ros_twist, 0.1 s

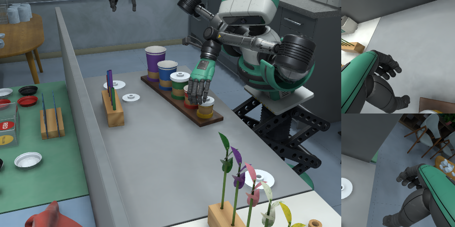R 579 -396 1113, 0 0 -100, 94 -35 0, 76, tips 15 1 125, 21 92 126, 4 92 125, -12 92 122, -27 93 108. L 453 182 914, -1 -1 -100, -72 -69 1, 49, tips 14 -15 124, 21 -79 125, 4 -78 125, -12 -79 122, -28 -81 110. Base. Camera 922 1284 1495, -28 -83 -48, -95 32 0

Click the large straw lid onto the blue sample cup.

right_twist: {linear: {x: 0.000, y: 0.000, z: 0.000}, angular: {x: 0.00, y: 0.00, z: 0.00}}
right_gripper: {position: 0.076}
right_thumb: {thumb_x: 0.000, thumb_y: 0.000, thumb_z: 0.000}
right_index: {index_x: 0.000, index_y: 0.000, index_z: 0.000}
right_middle: {middle_x: 0.000, middle_y: 0.000, middle_z: 0.000}
right_ring: {ring_x: 0.000, ring_y: 0.000, ring_z: 0.000}
right_little: {little_x: 0.000, little_y: 0.000, little_z: 0.000}
left_twist: {linear: {x: 0.095, y: 0.150, z: -0.007}, angular: {x: -0.08, y: -0.03, z: -0.68}}
left_gripper: {position: 0.049}
left_thumb: {thumb_x: 0.000, thumb_y: 0.000, thumb_z: 0.000}
left_index: {index_x: 0.000, index_y: 0.000, index_z: 0.000}
left_middle: {middle_x: 0.000, middle_y: 0.000, middle_z: 0.000}
left_ring: {ring_x: 0.000, ring_y: 0.000, ring_z: 0.000}
left_little: {little_x: 0.000, little_y: 0.000, little_z: 0.000}
cmd_vel: {linear: {x: 0.000, y: 0.000}, angular: {z: 0.00}}
